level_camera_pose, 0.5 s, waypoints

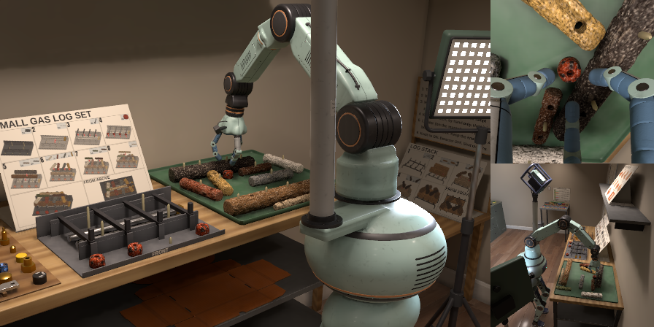R -40 561 1853, -11 99 4, -46 -9 88, 42, tips 0 -30 146, 25 15 146, -25 14 146. Base. Camera 636, 1 30 95, 100 -3 0
R490640713489599504454491588042t500500500i500500500m500500500 B500500500

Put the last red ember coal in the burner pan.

R491643714489599505455490589039t500504500i498498500m502499500
